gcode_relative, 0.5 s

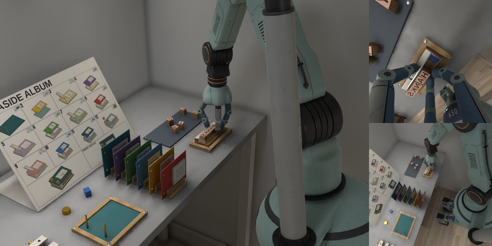R 325 -186 44, -2 1 -100, -99 -11 2, 23, tips 0 -36 147, 10 6 147, -10 5 147. Base. Camera -342 894 779, 52 -70 -49, -81 -58 -2

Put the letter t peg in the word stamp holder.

G91 G1 X27.7 Y2.8 Z24.5 A0.4 B-0.2 C22.9 S23.6
M100 (middle) -0.2 0.9 -0.2
